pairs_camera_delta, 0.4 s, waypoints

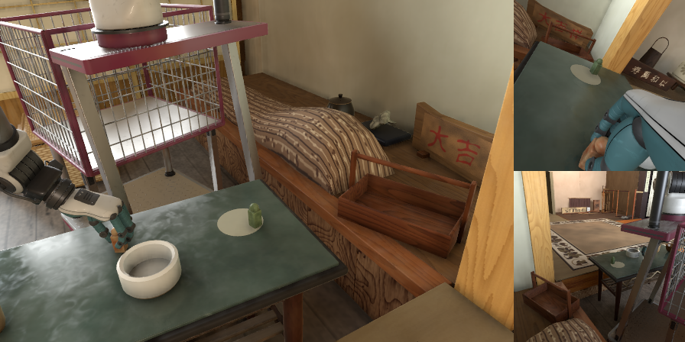R -298 140 816, 20 82 54, 98 -15 -13, 19, tips 15 26 125, 21 59 126, 3 60 125, -12 53 122. Camera 1002, -6 -88 -48

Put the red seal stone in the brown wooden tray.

position x=+21 y=-30 z=-8 rotation rx=+0.2 ry=-0.3 rz=-0.6 grip=-15 thumb thumb_x=+2 thumb_y=+18 thumb_z=-4 index index_x=-1 index_y=-12 index_z=-4 middle middle_x=+0 middle_y=-6 middle_z=-3 ring ring_x=+0 ring_y=+0 ring_z=+0
